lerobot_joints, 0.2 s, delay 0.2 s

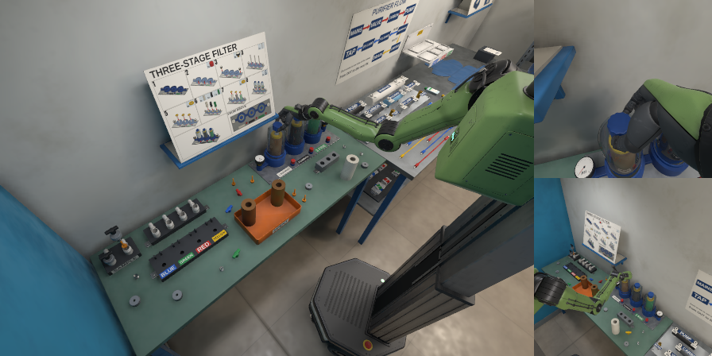R joints 27 10 70 -47 62, 695 -250 221, 45 38 -81, 64 -77 0, 21, tips 15 22 124, 15 73 125, 6 43 72, -10 40 64. Torso joints 936. Base. Camera 323 649 1010, 27 -58 -77, -89 -46 3
{"j1.pos": 26.6, "j2.pos": 10.0, "j3.pos": 69.6, "j4.pos": -47.4, "j5.pos": 61.8, "grip.pos": 22, "thumb_x.pos": 14.9, "thumb_y.pos": 21.7, "thumb_z.pos": 123.9, "index_x.pos": 15.0, "index_y.pos": 72.7, "index_z.pos": 124.8, "middle_x.pos": 6.2, "middle_y.pos": 43.2, "middle_z.pos": 71.6, "ring_x.pos": -9.9, "ring_y.pos": 40.2, "ring_z.pos": 63.6, "t1.pos": 936.2, "forward.pos": 0.0, "left.pos": 0.0, "turn_left.pos": 0.0}

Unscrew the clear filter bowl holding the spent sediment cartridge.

{"j1.pos": 33.0, "j2.pos": 9.1, "j3.pos": 64.8, "j4.pos": -56.7, "j5.pos": 43.0, "grip.pos": 7, "thumb_x.pos": 16.8, "thumb_y.pos": 38.5, "thumb_z.pos": 120.0, "index_x.pos": 16.9, "index_y.pos": 57.4, "index_z.pos": 121.5, "middle_x.pos": 6.3, "middle_y.pos": 43.5, "middle_z.pos": 66.7, "ring_x.pos": -9.9, "ring_y.pos": 40.2, "ring_z.pos": 58.9, "t1.pos": 936.2, "forward.pos": 0.0, "left.pos": 0.0, "turn_left.pos": 0.0}
